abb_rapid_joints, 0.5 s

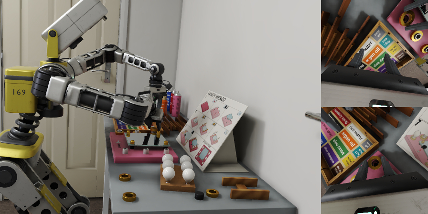R joints 77 19 -86 97 -117 51 23, 484 97 68, 34 59 -73, 87 -50 0, 38. L joints 117 39 -122 87 -68 78 -22, 499 229 122, 0 0 -100, -88 -47 0, 58. Torso joints 310. Base. Camera 205 -1303 430, 21 96 -18, 98 -19 8
T_ROB_R: MoveAbsJ [77.0,19.3,-86.1,97.0,-117.4,50.6,22.5], vmax, fine, tool0;
T_ROB_R: g_MoveTo 37.6;
T_ROB_L: MoveAbsJ [117.2,38.7,-122.3,87.0,-67.9,77.9,-22.1], vmax, fine, tool0;
T_ROB_L: g_MoveTo 57.9;
Set_torso [310.0];
Set_base [0.0,0.0,0.0];

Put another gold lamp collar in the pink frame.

T_ROB_R: MoveAbsJ [76.3,19.4,-86.4,97.0,-118.1,50.1,22.5], vmax, fine, tool0;
T_ROB_R: g_MoveTo 31.8;
T_ROB_L: MoveAbsJ [117.1,38.7,-122.3,86.9,-67.8,77.9,-22.2], vmax, fine, tool0;
Set_base [0.2,0.0,0.0];
